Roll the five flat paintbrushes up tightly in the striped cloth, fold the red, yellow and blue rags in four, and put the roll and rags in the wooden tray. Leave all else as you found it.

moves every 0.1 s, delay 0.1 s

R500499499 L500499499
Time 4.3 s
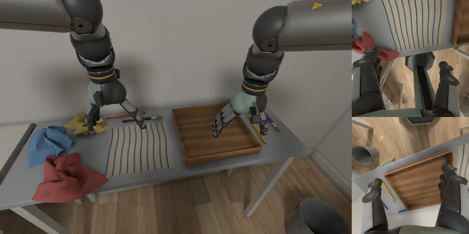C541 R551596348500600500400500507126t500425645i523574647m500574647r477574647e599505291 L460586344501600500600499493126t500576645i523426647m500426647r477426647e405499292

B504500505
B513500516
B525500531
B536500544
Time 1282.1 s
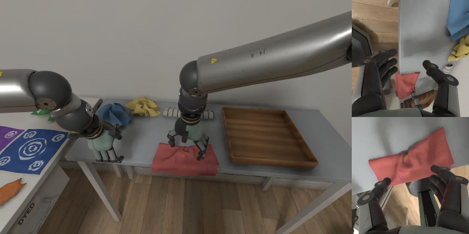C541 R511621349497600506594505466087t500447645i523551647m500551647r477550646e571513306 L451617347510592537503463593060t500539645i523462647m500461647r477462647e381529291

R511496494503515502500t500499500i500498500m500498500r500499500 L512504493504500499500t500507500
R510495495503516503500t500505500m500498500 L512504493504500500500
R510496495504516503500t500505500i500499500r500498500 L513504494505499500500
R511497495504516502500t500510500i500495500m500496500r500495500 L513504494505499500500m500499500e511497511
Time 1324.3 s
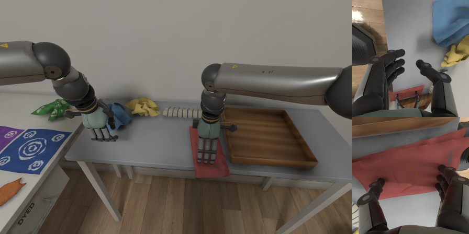C541 R530634361500600500491500400117t500432645i523566646m500566646r477566646e583539313 L443611360510596525505474596024t500522645i523480647m500480646r477480647e384525292

R500501500499504500500
R499501500500505500500
R499501499500506500500
R500500499499506500500
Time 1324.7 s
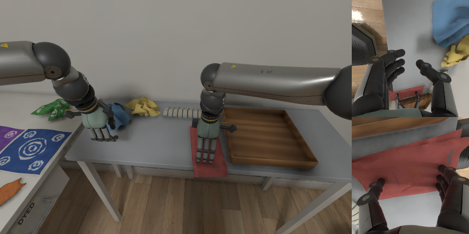C541 R530634362500600500486500401116t500432645i523566646m500566646r477566646e582540313 L443611360510596525505474596024t500522645i523480647m500480646r477480647e384525292

R500500499499505500500r500499500
R500501499
R501501499500501500500
hold
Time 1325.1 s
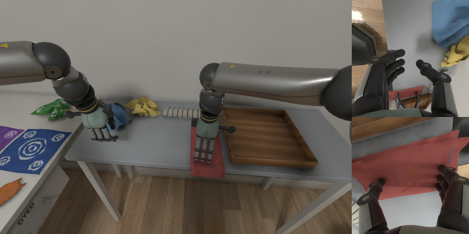C541 R529634362500600499479499402116t500432645i523566646m500566646r477566646e582540313 L443611360510596525505474596024t500522645i523480647m500480646r477480647e384525292

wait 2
Rm500501500
hold
Rt500502500i500498500m500498500r500498500
R501497499t500505500i500495500m500494500r500494500
R501493499t500508500i500491500m500491500r500491500e495492500
R500485498t500511500i500490500m500490500r500490500e495483498
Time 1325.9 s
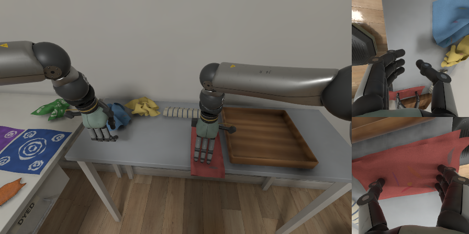C541 R529634362500600499479499402113t500433645i523564646m500564646r477564646e582540313 L443611360510596525505474596024t500522645i523480647m500480646r477480647e384525292

R500477496t500509500i500489500m500489500r500489500e498477495
R500477491504499500500t500507500i500494500m500494500r500494500e505475492
R501482485509497499500t500506500i500494500m500494500r500494500e515479490
R501488479513496498500t500507500
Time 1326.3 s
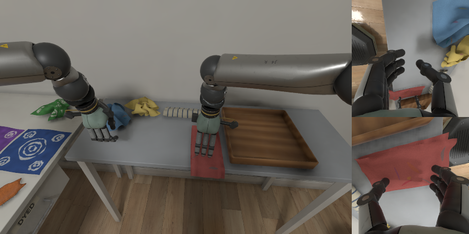C541 R529626360500600502479502402091t500444645i523552646m500552646r477552646e582531311 L443611359510596525505474596024t500522645i523480647m500480646r477480647e384525292

R500491477515496498500t500500501i500496501m500496501r500496501
R500494476515496498500t500498500i500499500m500499500r500499500
R499496476515496498500t500501500i500499500m500499500
R499499477516496498500
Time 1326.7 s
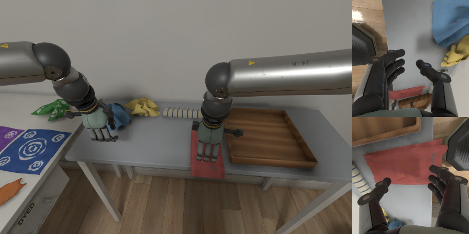C541 R529622351502597522485522404085t500446645i523548647m500548647r477548647e591525307 L443611360510596525505474596024t500522645i523480647m500480646r477480647e383525292

R500502478516496498500t500507500i500497500m500497500r500497500
R501506481515498498500t500503500i500501500m500501500r500500501
R500508484515499498500t500502500i500501500m500501500e484498505
R499511485515499498500i500501500m500501500r500501500e472495507
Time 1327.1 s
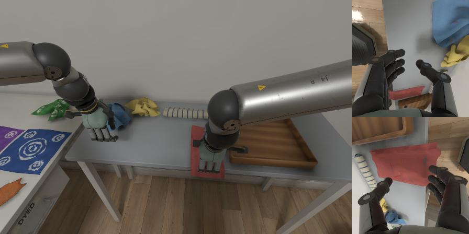C541 R529623343503589545491545411079t500450645i523547647m500547647r477547647e592524306 L443611360510596525505474596024t500522645i523480647m500480646r477480647e384525292

R499511485516499498500e460494509
R499511486515499498500e451495509
R499510488512499498500e446495506
R500507491509499499500e453496502
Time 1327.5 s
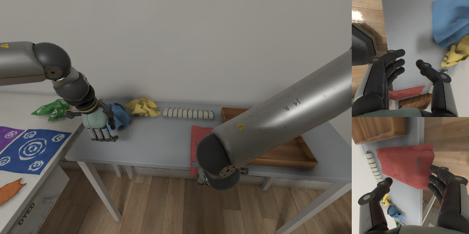C541 R529628337504577564493564424080t500450645i523548647m500548647r477548647e575521309 L443611360510596525505474596024t500522645i523480647m500480646r477480647e384525292

R501504494506499499500e464497499
R501502496503500499500
R501500498
hold
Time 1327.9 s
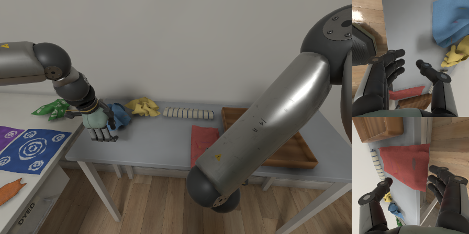C541 R529630335505570572495572430080t500450645i523548647m500548647r477548647e559520309 L443611360510596525505474596024t500522645i523480647m500480646r477480647e384525292

hold
R502502499
R503506499
R503511500
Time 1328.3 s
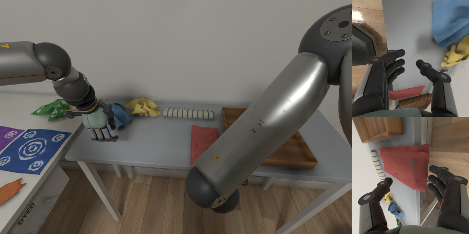C541 R529630335505570571495572430080t500450645i523548647m500548647r477548647e559520309 L443611360510596525505474596024t500522645i523480647m500480646r477480647e384525292

R503516502501501501500
R504518508
R503518513500500500500
R502511516
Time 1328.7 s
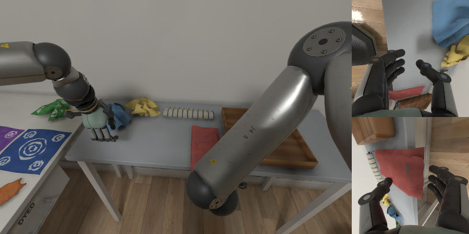C541 R530637337505569572494572431080t500450645i523548647m500548647r477548647e559526312 L443611360510596525505474596024t500522645i523480647m500480646r477480647e384525292

R502504517
R502501512
R501500507e515504501
hold
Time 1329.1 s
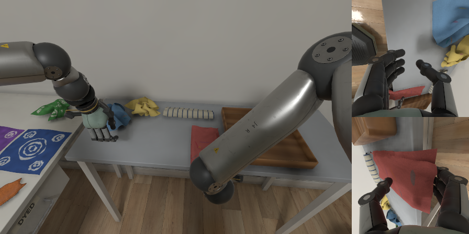C541 R530640344506569572495572431080t500450645i523548647m500548647r477548647e565529313 L443611360510596525505474596024t500522645i523480647m500480646r477480647e384525292

R501499500
hold
hold
R500498499
R500495498
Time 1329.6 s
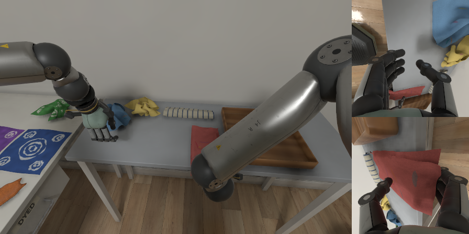C541 R531640345505570572495572431080t500450645i523548647m500548647r477548647e567530313 L443611360510596525505474596024t500522645i523480647m500480646r477480647e384525292

R500491497
R501488496
R501485495
R500484494
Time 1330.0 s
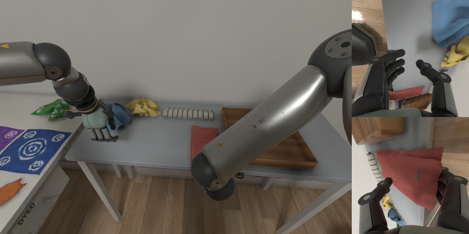C541 R531636344505570572495572431080t500450645i523548647m500548647r477548647e568527312 L443611360510596525505474596024t500522645i523480647m500480646r477480647e384525292

R500485494
R500487495
R500490497
R501494497
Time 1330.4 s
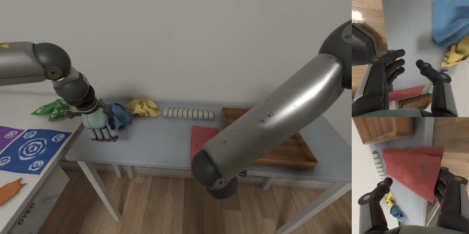C541 R530630342505570572495572431080t500450645i523548647m500548647r477548647e568522310 L443611360510596525505474596024t500522645i523480647m500480646r477480647e384525292

hold
hold
hold
R500500498t500504500i500496500m500496500r500496500
R500501497t500505500i500495500m500495500r500495500
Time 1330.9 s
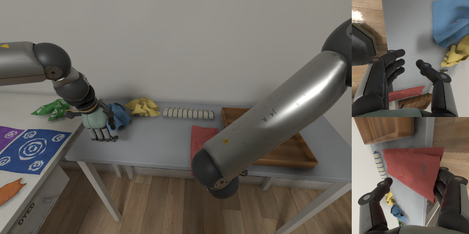C541 R530630342505570572495572431080t500450645i523548647m500548647r477548647e568521310 L443611360510596525505474596024t500522645i523480647m500480646r477480647e384525292

Rt500505500i500495500m500495500r500495500
R501501498i500495500m500495500r500495500
R501501497i500495500m500495500r500495500
R500502497t500502500i500495500m500495500r500495500
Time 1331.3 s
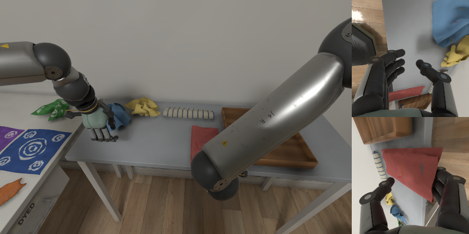C541 R530630341505570572495572431070t500455645i523542646m500542647r477542647e567521310 L443611360510596525505474596024t500522645i523480647m500480646r477480647e384525292

R500502497t500504500i500495500m500495500r500495500
R501501497t500505500i500495500m500495500r500495500
R501501497t500505500i500495500m500495500r500495500
R500502497t500505500i500495500m500495500r500495500
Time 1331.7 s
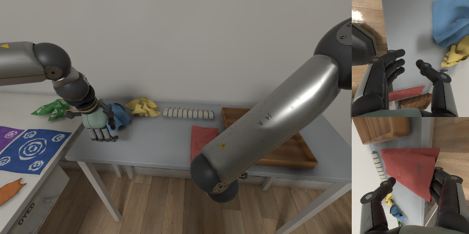C541 R530631341505570572495572431060t500458645i523536647m500536647r477536647e566522310 L443611360510596525505474596024t500522645i523480647m500480646r477480647e384525292

R500502496t500505500i500495500m500495500r500495500
R501502496t500505500i500495500m500495500r500495500
R501501497t500505500i500495500m500495500r500495500
R500501497t500505500i500495500m500495500r500495500
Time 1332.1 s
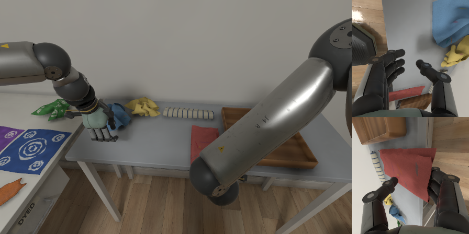C541 R530632340505570572495572431049t500464645i523531647m500530647r477530647e565523311 L443611360510596525505474596024t500522645i523480647m500480646r477480647e384525292

R500502496t500505500i500495500m500495500r500495500
Rt500505500i500495500m500495500r500495500
R500501497t500505500i500495500m500495500r500495500
R500502496t500506500i500495500m500495500r500495500
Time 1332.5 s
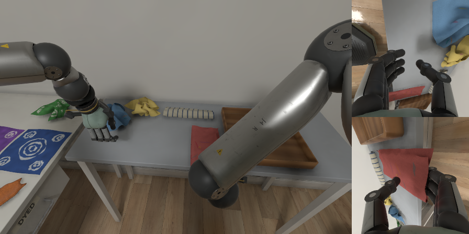C541 R530633339505570572495572431038t500469645i523525647m500525647r477525647e564524311 L443611360510596525505474596024t500522645i523480647m500480646r477480647e384525292

R501502496t500506500i500495500m500495500r500495500
R501501497t500506500i500495500m500495500r500495500
R500502497t500506500i500495500m500495500r500495500
R500502496t500506500i500495500m500495500r500495500
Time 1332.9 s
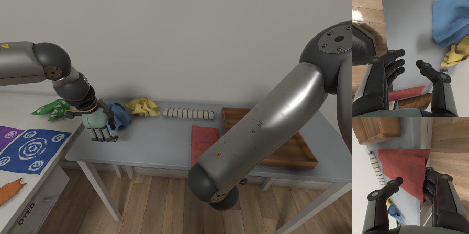C541 R530634338505570572495572431026t500475645i523519647m500519647r477519647e563525311 L443611360510596525505474596024t500522645i523480647m500480646r477480647e384525292

R501502496t500506500i500495500m500495500r500495500
R501501497t500506500i500495500m500495500r500495500
R501502497t500506500i500495500m500495500r500495500
R500502496t500506500i500495500m500495500r500495500
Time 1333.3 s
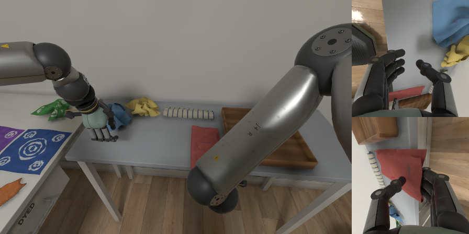C541 R530635337505570572495572431014t500482645i523513647m500513647r477513647e562526312 L443611360510596525505474596024t500522645i523480647m500480646r477480647e384525292

R500501496t500506500i500495500m500495500r500495500
R500501497t500506500i500495500m500495500r500495500
R501501498t500506500i500495500m500494500r500494500
Rt500506500i500494500m500494500r500494500
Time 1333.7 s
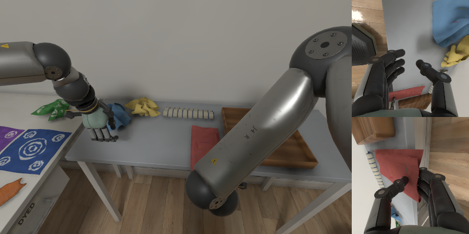C541 R530636336505570572495572431002t500488645i523508647m500507647r477507647e560527312 L443611360510596525505474596024t500522645i523480647m500480646r477480647e384525292

R501500498t500506500i500494500m500494500r500494500
Rt500503499i500499500m500497499r500499500
Rt500509496i500497498m500492497r500496498
Rt500515493i500494497m500489495r500494497
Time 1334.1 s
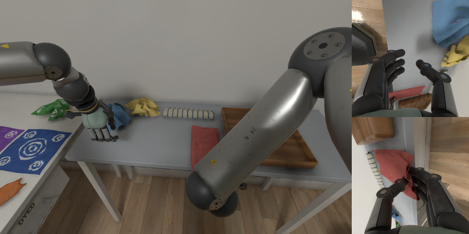C541 R530636336505570572495572431001t500489647i523503647m500507649r477503647e560527312 L443611360510596525505474596024t500522645i523480647m500480646r477480647e384525292

Rt500518492i500492497m500487495r500493497
Ri500494498
hold
hold
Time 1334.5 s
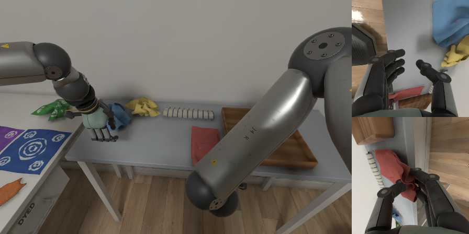C541 R530636336505569572495572431000t500493645i523496644m500510650r477496644e560527312 L443611360510596525505474596024t500522645i523480647m500480646r477480647e384525292

hold
Rm500484493
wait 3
Ri500503500r500503500
hold
Ri500503500r500503500
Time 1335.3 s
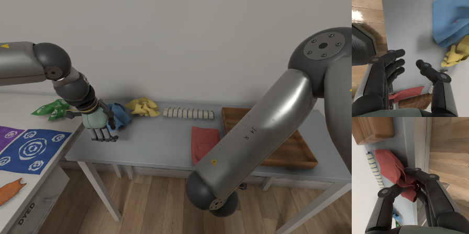C541 R530636336505570572495572431000t500494645i523497644m500510650r477497644e560527312 L443611360510596525505474596024t500522645i523480647m500480646r477480647e384525292

Ri500504500r500504500
Ri500504500r500504500
Ri500505501r500505501
Ri500506502r500506502
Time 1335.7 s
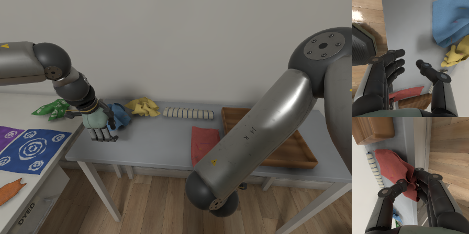C541 R530636336505570572495572431000t500494645i523501644m500511650r477501644e560527312 L443611360510596525505474596024t500522645i523480647m500480646r477480647e384525292

Ri500506502r500506502
Ri500506502r500506502
Ri500506501r500505501
Rr500504501
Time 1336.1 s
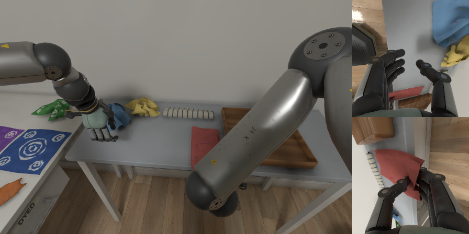C541 R530636336505570572495572431000t500494645i523508646m500511650r477508646e560527312 L443611360510596525505474596024t500522645i523480647m500480646r477480647e384525292

hold
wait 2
Rt500505495m500500499
Rm500498499
Rt500505495m500497498
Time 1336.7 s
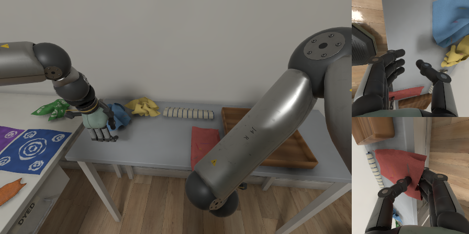C541 R530636336505570572495572431000t500495644i523511646m500511650r477511647e560527312 L443611360510596525505474596024t500522645i523480647m500480646r477480647e384525292

Rt500504497m500495498
hold
Rm500494498
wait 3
R500496500499500500500
R500492500498500500500
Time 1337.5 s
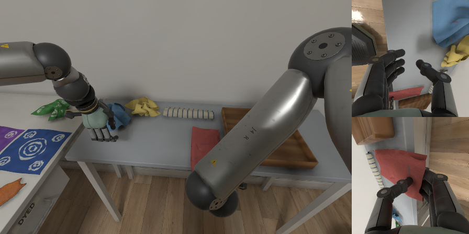C541 R530636336505570571495572430000t500497641i523511646m500512650r477511647e560527312 L443611360510596525505474596024t500522645i523480647m500480646r477480647e384525292

R501487501496500500500e521484494
R501482502494500501500e530479490
R502477504493500501500e536476487
R502475506491500501500
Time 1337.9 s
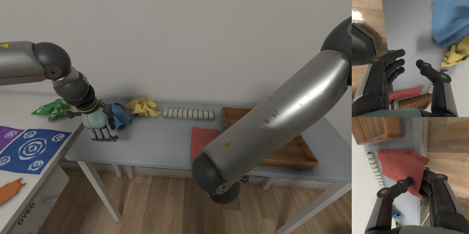C541 R530630337505575566494567426000t500497641i523511646m500512650r477511647e568520309 L443611360510596525505474596024t500522645i523480647m500480646r477480647e384525292

R501474509489500501500
R501476513487500501500
R502477516485500502500
R502480518485500502500
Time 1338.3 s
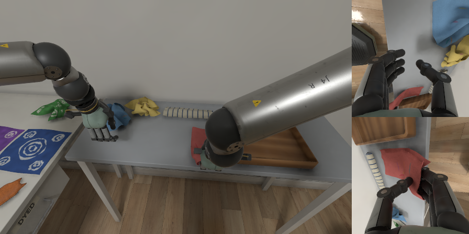C541 R530619342505585552494553415000t500497641i523511646m500512650r477511647e583512303 L443611360510596525505474596024t500522645i523480647m500480646r477480647e384525292

R503483521485500502500
R503487523485500502500
R503490526484500501500
R503493526484500501500
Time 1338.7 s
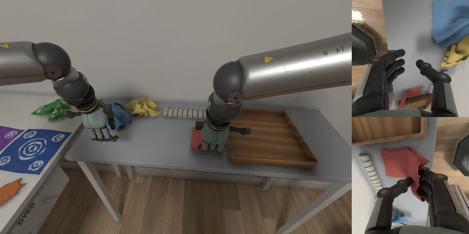C541 R531613351502595531493531405000t500497641i523511646m500512650r477511647e591512300 L443611360510596525505474596024t500522645i523480647m500480646r477480647e384525292

R503498526486500502500e482506510
R503503525487500502500e477510513
R503507524488500501500
R503511523489500501500
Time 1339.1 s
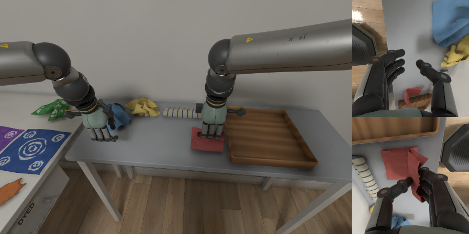C541 R532613363501600510493510401000t500497641i523511646m500512650r477511647e584515304 L443611360510596525505474596024t500522645i523480647m500480646r477480647e384525292

R503515522490500501500
R503517519490500501500
R502520516492500501500
R502521513495501500500
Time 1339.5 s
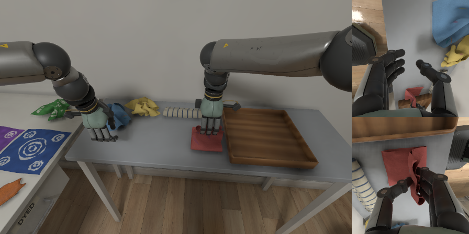C541 R532620372499600493493493400000t500497641i523511646m500512650r477511647e570523310 L443611360510596525505474596024t500522645i523480647m500480646r477480647e384525292

R502520510497500500500
R502517507498500500500e480526507
R502513504
R501508502500500500500
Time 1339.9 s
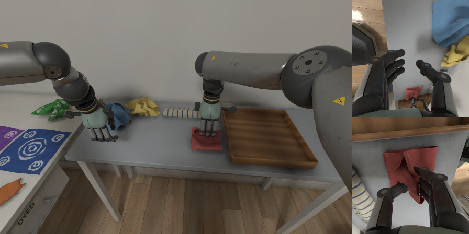C541 R532629376499599488493488401000t500497641i523511646m500512650r477511647e560534314 L443611359510596525505474596024t500522645i523480647m500480646r477480647e384525292

hold
hold
R501500498
hold
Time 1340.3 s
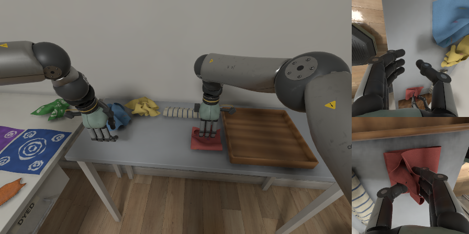C541 R533630377499599488493488401000t500497641i523511646m500512650r477511647e559536314 L443611359510596525505474596024t500522645i523480647m500480646r477480647e384525292

hold
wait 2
R502499497
hold
R501499498
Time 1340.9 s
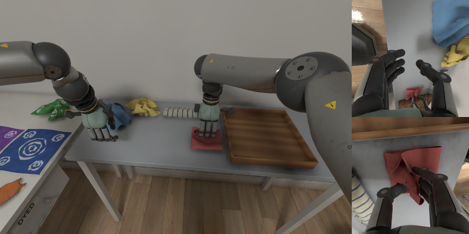C541 R533630377499599488493488401000t500497641i523511646m500512650r477511647e559536314 L443611360510596525505474596024t500522645i523480647m500480646r477480647e384525292

hold
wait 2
R502499499501500500500
R502499500503500500500
R501499501504500500500
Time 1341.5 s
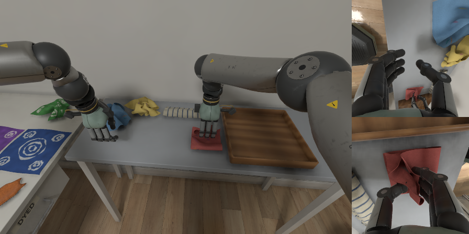C541 R533630377499599489493489401000t500497641i523511646m500512650r477511647e560536314 L443611360510596525505474596024t500522645i523480647m500480646r477480647e384525292

R501499502504500500500
R501498501503500500500
hold
hold
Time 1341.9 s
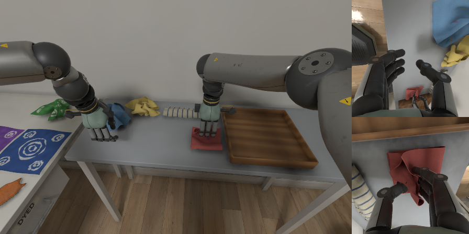C541 R533630378499600494493494400000t500497641i523511646m500512650r477511647e563535314 L443611360510596525505474596024t500522645i523480647m500480646r477480647e384525292

hold
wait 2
R501500500502500500500t500486505i500501500m500500496r500502500
R500499501505500500500t500480505i500505500m500504495r500505500
R501499503505500500500t500475504i500508500m500509495r500508500
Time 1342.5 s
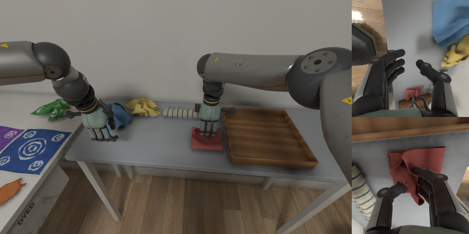C541 R533630378500600495493495400000t500496642i523511646m500512649r477511647e564534314 L443611360510596525505474596024t500522645i523480647m500480646r477480647e384525292

R502499506505501500500t500486501m500509499r500507500
R501500508505500499500t500496500m500505502r500505500
R501500508505500499500i500502500
R502500509506500500500m500500501
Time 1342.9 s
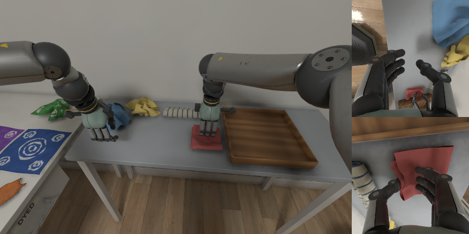C541 R533630381500600503492503400027t500476645i523519646m500520645r477519647e566534314 L443611360510596525505474596024t500522645i523480647m500480646r477480647e384525292

R502499509506500500500t500502499
R502499509506500500500
R502498508506500500500t500501500
R502498508504500499500
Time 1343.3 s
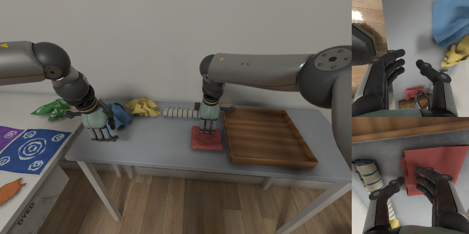C541 R533630386501599511492511401025t500478645i523519646m500520647r477520647e568534314 L443611360510596525505474596024t500522645i523480647m500480646r477480647e384525292

R502498507503500499500
R501498506502500500500
R502494506502500500500
R501487505502500500500
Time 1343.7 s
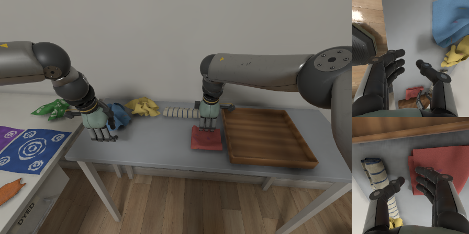C541 R534629390501599516492516402025t500478645i523519646m500520647r477520647e568534314 L443611360510596525505474596024t500522645i523480647m500480646r477480647e384525292

R501479503
R501473497
R500471492
R500470486
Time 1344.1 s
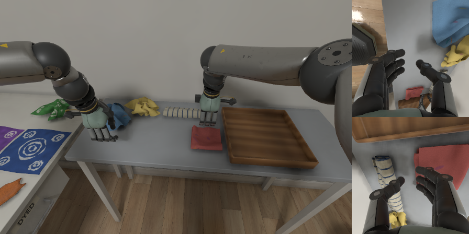C541 R534622391501598518492518402024t500478645i523519646m500520647r477520647e567530313 L443611359510596525505474596024t500522645i523480647m500480646r477480647e384525291

R500472484
R500482489
hold
hold
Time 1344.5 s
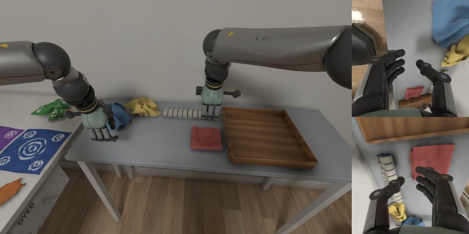C541 R534611387501598518492518402024t500478645i523519646m500520647r477520647e571522310 L443611360510596525505474596024t500522645i523480647m500480646r477480647e384525292

hold
hold
hold
R501498496 L503498503t500503500i500497500m500497500r500497500
